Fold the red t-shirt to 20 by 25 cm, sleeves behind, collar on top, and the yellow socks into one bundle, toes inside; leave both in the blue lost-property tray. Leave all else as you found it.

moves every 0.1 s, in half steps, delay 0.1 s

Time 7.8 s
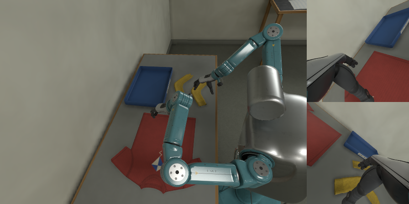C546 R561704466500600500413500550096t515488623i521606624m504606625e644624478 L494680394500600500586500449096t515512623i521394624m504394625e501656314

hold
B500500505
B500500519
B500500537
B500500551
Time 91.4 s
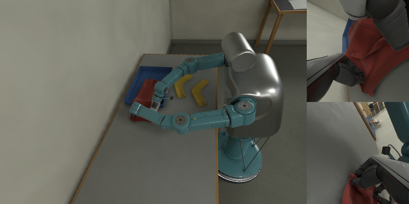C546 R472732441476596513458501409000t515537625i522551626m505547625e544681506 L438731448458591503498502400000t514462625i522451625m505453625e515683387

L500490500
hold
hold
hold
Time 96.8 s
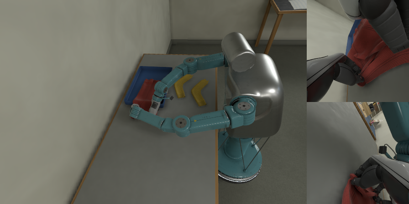C546 R472732441476596513458501409000t515537625i522551626m505547625e544681506 L439732448462592512502513401000t515461625i522446626m505450627e516686384

Lm500515491
R500500500 L500506500
R500494500 L500500500
R500484500 L501490503
R500474500 L501478503
R502466501 L501468503497500501500
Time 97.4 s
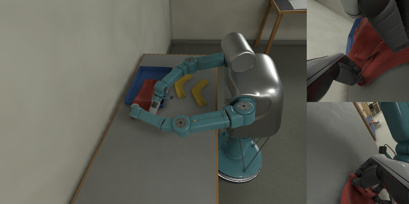C546 R472730441476596513458502409000t515537625i522551626m505547625e543679507 L439730449462592512501513401000t515461625i522446626m505450627e515684384

R502460504 L501460503496500502500
R501458506 L501458506
R501456506 L500456507499500502500
R503456507 L502458508498500503500
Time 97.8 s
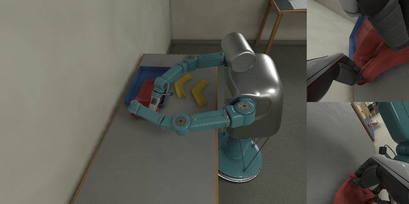C546 R473721441476596513458501409000t515537625i522551626m505547625e543675508 L439722449461592510501511401000t515461625i522446626m505450627e515680384

R503458509 L502458508496500502500
R503458509 L500458510496500502500
R504460512 L501458513496500502500
R504462512e502472511 L503462514495500504500
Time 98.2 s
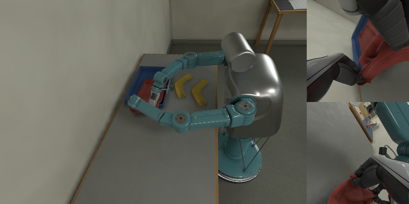C546 R473712443476596513458501409000t515537625i522551626m505547625e543671510 L439713451459591508501509400000t515461625i522446626m505450627e515675385

R504466512e502470511 L503466514
R503472509e503472509 L502472511496500502500
R502480508e503478507 L500480510
R501488506e502484504 L500488507
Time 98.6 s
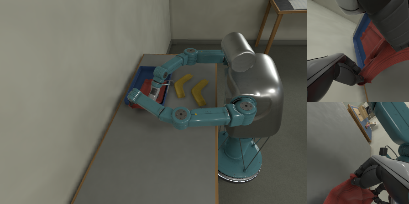C546 R474705446476596513458501409000t515537625i522551626m505547625e544665512 L439706454458591505501506400000t515461625i522446626m505450627e515671387

R501496503
hold
R500500500
hold
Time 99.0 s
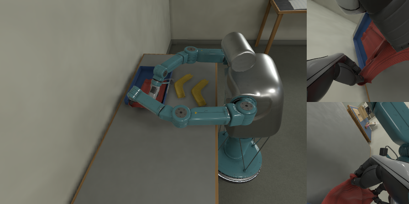C546 R474704446476596513458501409000t515537625i522551626m505547625e544664513 L439705455458591505501506400000t515461625i522446626m505450627e515670388

L500498500
R501496503 L500496500
R502492504499500502500 L501492503499500502500
R503484507495500504500 L502486508497500501500
R503480509492500504500 L502480511496500502500
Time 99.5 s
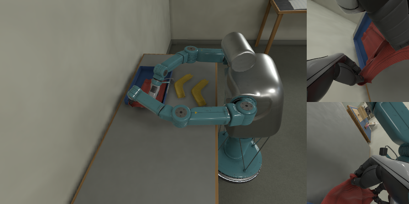C546 R474703447474596511458500409000t515537625i522551626m505547625e544663515 L439703455457590504501505400000t515461625i522446626m505450627e515669389

R503474514489500505500 L502474511
R504472512489500505500 L504472512496500502500
R504472515488500507500 L503470514496498502500
R504472515488500507500 L503472514496500502500
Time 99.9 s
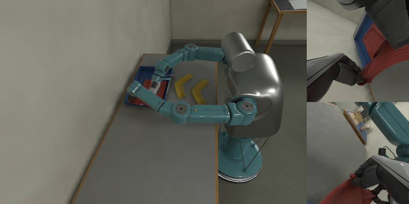C546 R475697449470595504458491410000t515537625i522551626m505547625e546663521 L440697458456590501501502400000t515461625i522446626m505450627e515666392

R503474514491500506500 L501472513
R502476511492500504500 L500476510499500502500
R502482508493500503500 L503482507
R502490504496500502500 L502488504497500501500
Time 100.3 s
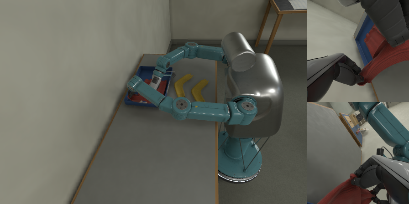C546 R475692452467594498458484411000t515537625i522551626m505547625e547663526 L440692460455589501501501400000t515461625i522446626m505450627e515663395

R501494503
L499498502499500502500
hold
L500500500
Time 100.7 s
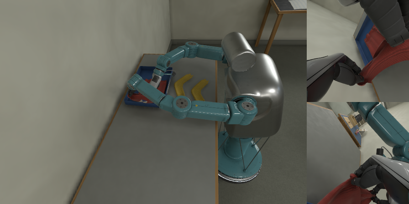C546 R475691452466594498458483411000t515537625i522551626m505547625e547663527 L440691460454589500501500400000t515461625i522446626m505450627e516662395

hold
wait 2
B500497500
B500486500
B501471500
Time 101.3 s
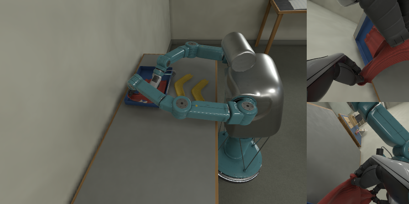C546 R476691453467594498458483411000t515537625i522551626m505547625e548663529 L441692461454589500501500400000t515461625i522446626m505450627e516662397

B501457499
B501448499
B501444500
B501446500
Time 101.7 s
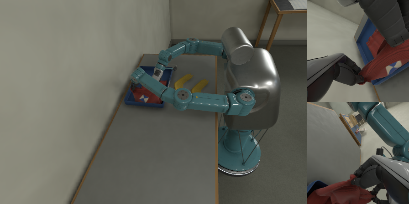C546 R480691473467594498458483411000t515537625i522551626m505547625e553663550 L445692481454589500501500400000t515461625i522446626m505450627e521662419

B501452500
B500463500
B500477500
R501500496500500500500
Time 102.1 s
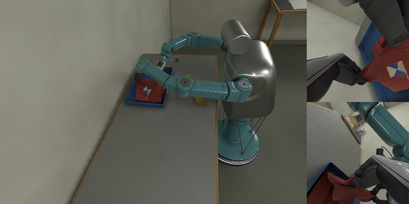C546 R485691492466594498458483411000t515537625i522551626m505547625e557663567 L450692500454589499501500400000t515461625i522446626m505450627e525662436

hold
hold
hold
hold
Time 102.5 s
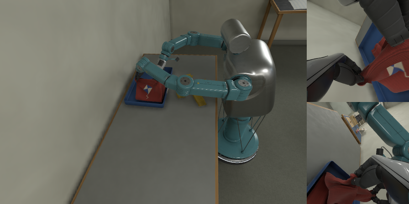C546 R485691492466594498458483411000t515537625i522551626m505547625e557663567 L449692500454589500501500400000t515461625i522446626m505450627e525662435

hold
hold
hold
hold
hold
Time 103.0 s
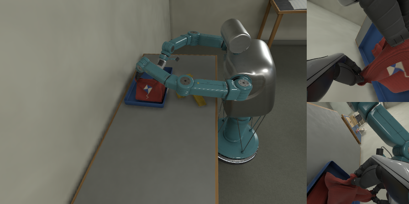C546 R485691492466594498458483411000t515537625i522551626m505547625e557663567 L450692500454589500501500400000t515461625i522446626m505450627e525662435

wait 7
R499500497 L499500497
R499500494 L499500494 B500498500
R498500492 L497500491 B500496500
R498500489 L498500489 B500494500
R496500485 L497500483 B500492500
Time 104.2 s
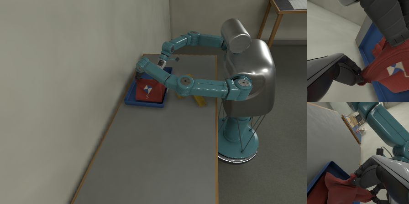C546 R485691492467594498458483411000t515537625i522551626m505547625e557663567 L450691500454589500501500400000t515461625i522446626m505450627e525662436

R495500479 L495500479 B500490500
R496500478 L495500479 B500489500
R495498475 L495500475 B500488500
R495498472 L495500472 B501487500
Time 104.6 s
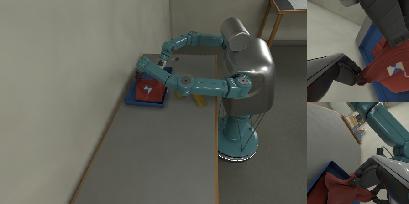C546 R485691492467594498458483411000t515537625i522551626m505547625e557663567 L450692500454589500501500400000t515461625i522446626m505450627e526663437

R493500471 L493500471 B501486500
R491500470 L491500470 B500485500
R494500467 L493500468 B500484500
R494498467 L494498467 B500484501
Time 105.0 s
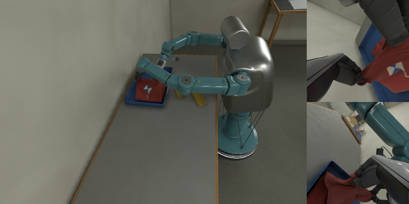C546 R484691492467594498458483411000t515537625i522551626m505547625e557663567 L450692500454589500501500400000t515461625i522446626m505450627e527663440

R493500468 L493500468 B500484501
R493500468 L493500468 B500485500
R494500469 L493500468 B501486500
R494500469 L493500471 B501486500
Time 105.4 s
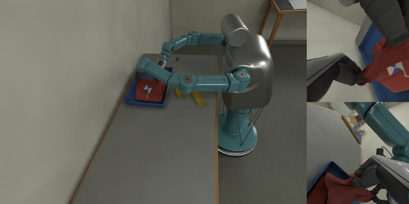C546 R485691492467594498458483411000t515537625i522551626m505547625e558662566 L450691500454589500501500400000t515461625i522446626m505450627e529664442

R493500471 L493502471 B500486500
R495500475 L495500475 B500488500
R496500478 L496498478 B500489500
R495500479 L495500479 B500491500
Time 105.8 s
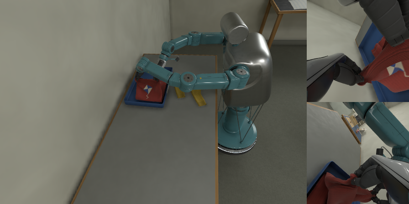C546 R485691492467594498458483411000t515537625i522551626m505547625e559662564 L450691500454589500501500400000t515461625i522446626m505450627e530664446

R496500485 L496502485 B500492500
R499498487 L498500489 B500494500
R498500492 L498500492 B500496500
R499500494 L499500494
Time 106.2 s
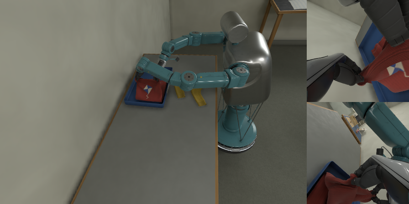C546 R485691492467594498458483411000t515537625i522551626m505547625e560662563 L450692500454589500501500400000t515461625i522446626m505450627e531664447

hold
hold
hold
hold
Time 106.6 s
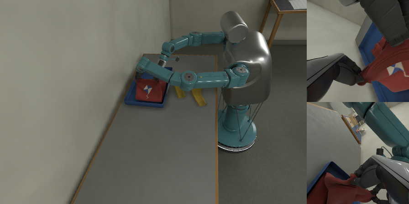C546 R485691491466594498458483411000t515537625i522551626m505547625e560662563 L450692500454589500501500400000t515461625i522446626m505450627e531664447

R501504503 L501504503
R502508508497500501500 L502508508497500501500
R503514514e499502530 L504514515494500501500
R505518518494498501500e497500539 L505518521494502501500
R507522522494498501500 L505522521493502500500
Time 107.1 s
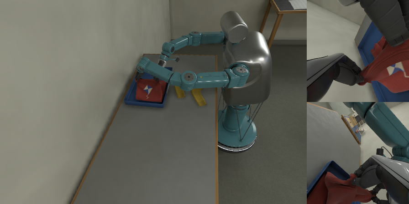C546 R485693493466594496458481411000t515537625i522551626m505547625e559663569 L450694502454589498501498400000t515461625i522446626m505450627e531665448

R507526524494500501500 L506524523493500500500
R507528524494500501500 L506526526492500502500
R506528523493498500500 L506526526492502502500
R506528526494498501500 L507526524493502500500
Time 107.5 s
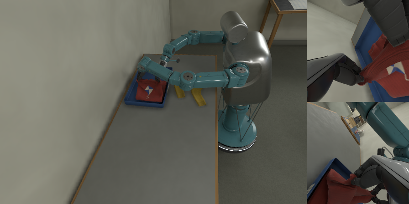C546 R487699498465593492459477412000t515537625i522551626m505547625e559667578 L451699507453588493500492400000t515461625i522446626m505451627e530667451

R506528526494498501500 L506528523493500500500
R506528526494498501500 L506528526490500500500
R505528525493498503500 L506526526489502502500
R507528524493500503500 L507526524489502502500
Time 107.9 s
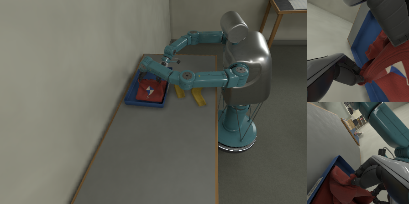C546 R488704503464592487461473412000t515537625i522551626m505547625e560672586 L453705512453587488500486401000t515461625i522446626m505451627e530668455

R507528524492500502500 L507528524489502502500
R507530524492498502500 L506528526491502503500
R505528525493498503500 L505530525489502502500
R505528525493498503500 L506530523489502502500
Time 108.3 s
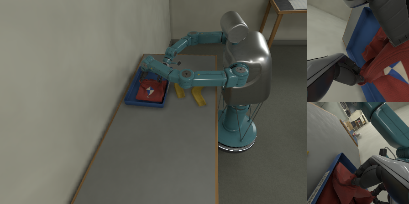C546 R489711509462591482462467414000t515537625i522551626m505547625e562678593 L454710517451585482498478402000t516461625i522446626m505451627e530670461

R507528524492500504500 L507528524489500502500
R507530524492500504500 L507528524489500502500
R506530523493498503500 L506528523488502504500
R506530523491498503500 L506528523486502503500
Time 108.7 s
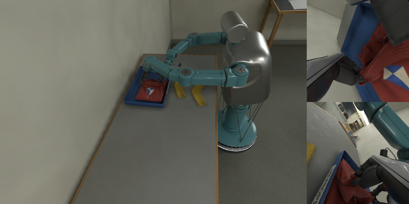C546 R490716513460589477463461415000t515537625i522551626m505547625e565684600 L456716522450583475498470405000t516461625i522446626m505451627e531672467

R507528522491500503500 L505530525486502503500
R506526523492500504500 L506528523487500501500
R505522518493500503500 L505524518489500502500
R504518512494500501500 L503516514492500502500
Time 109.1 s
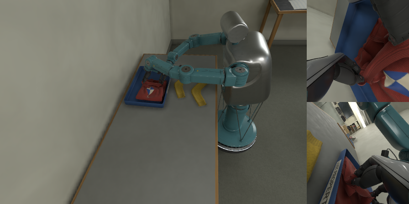C546 R492722518458586471465455418000t515537625i522551626m505547625e568690604 L457722526448579467498461408000t516461625i522447626m505451627e533673476

R503514509496500502500 L502512511494500501500
R501506506
hold
hold
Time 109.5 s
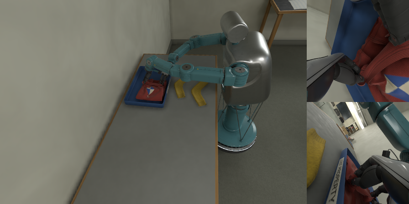C546 R492724519457585469466453419000t515537625i522551626m505547625e570692606 L457724528448578465498458409000t516461625i522447626m505451627e534674479

hold
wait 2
Rt505537481 Li498522489m501514492
Rt503525489i498486494m499498497 Lt502476488i498513493m500505495
R500502500t501500497i499509500m499515500 Lt500501497i500493499m500489498
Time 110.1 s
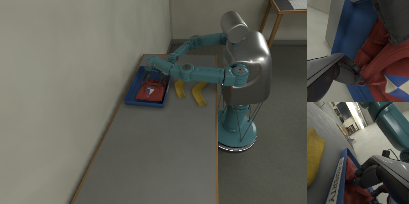C546 R492724519457585469465453419000t515537625i522551626m505547625e569692606 L457724528448578465498458409000t515461625i521446626m503451626e534674479

Rt500483499i500521500m499529502 Lt500520500i501480500m500479500
Rt500478500i498519499m500525501 Lt500523500i501479500m500476500
Rt500479501i498520498 L500502500t500522501i500483500m500481500
Rt500491500i498509499m500504499 Lt500508500i500494500m501491500
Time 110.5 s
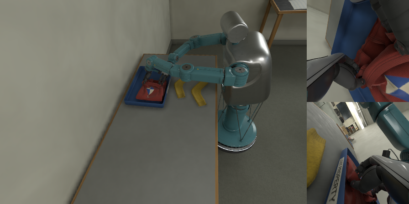C546 R492725519457585469465453419034t515523624i522569626m504573626e570692606 L457724528448578465498458409034t515478624i521427625m504429625e534674479

Rt500498500i499504500 Li500499500m500498500
Ri500499501 Lt500499500
Li500501500m500501500
hold
Rt500501500
R499500497 L498500499
L499500497
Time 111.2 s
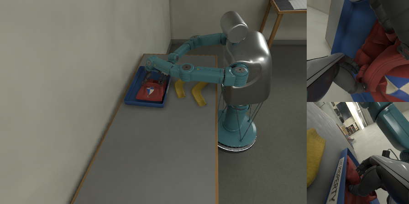C546 R492725519457585469465453419042t515518624i521575626m504575625e569692605 L457725528448578465498458409042t515482624i521425625m504425625e534674479

hold
hold
R500502500 L500502500
hold
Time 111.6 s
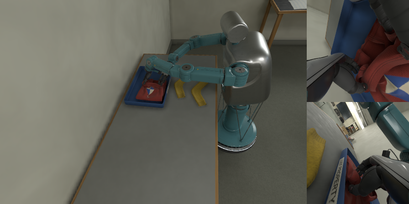C546 R492725519457585469466453419042t515518624i521575626m504575625e569692605 L457725527448578465498458409042t515482624i521425625m504425625e534674479

R499502497 L499502497
hold
hold
hold
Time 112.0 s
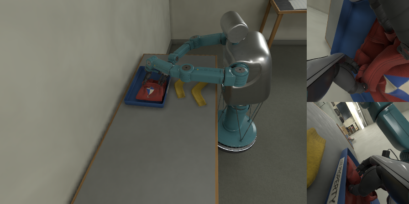C546 R492725519457585469465453419042t515518624i521575626m504575625e569692605 L457725527448578465498458409042t515482624i521425625m504425625e534674478

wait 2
R500494500501500498500 L500494500
R502488501 L502488501503500499500
R502478504504500498500 L503478502506500499500
R503474507507500497500 L504474501508500498500
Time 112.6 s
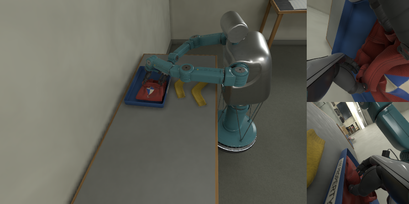C546 R492723519458586471465455418042t515518624i521575626m504575625e569690605 L457723527448579466498459409042t515482624i521425625m504425625e533673477

R504470505507500497500 L506470502508500498500
R504472505506500499500 L506472502508500498500e495482479
R504478505504500498500 L503478502507500497500
R502484504504500498500 L502484501506500499500
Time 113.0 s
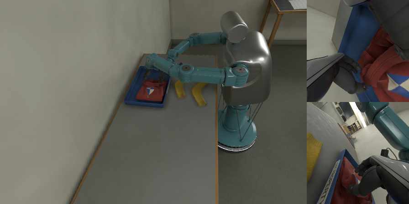C546 R493717520459587474464458416042t515518624i521575626m504575625e568686606 L458717528449581471498465406042t515482624i521425625m504425625e532670473

L502492501
hold
R500500500
hold
hold
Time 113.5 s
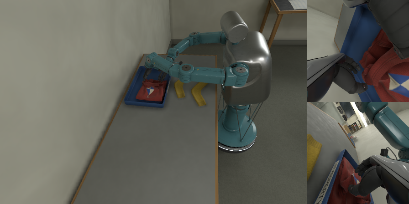C546 R493716521459588475464460416042t515518624i521575626m504575625e568685606 L458716528449581472498466406042t515482624i521425625m504425625e532670472

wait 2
R503498502501502498500 L501498498501496498500t500504500i500496500m500496500
R504494505501506498500 L502492497502492497500t500510500i500490500m500490500
R506488509502508497500 L503484495506488495500t500515500i500485500m500485500
R509484511505510493500 L503480495507484493500t500517500i500483500m500483500
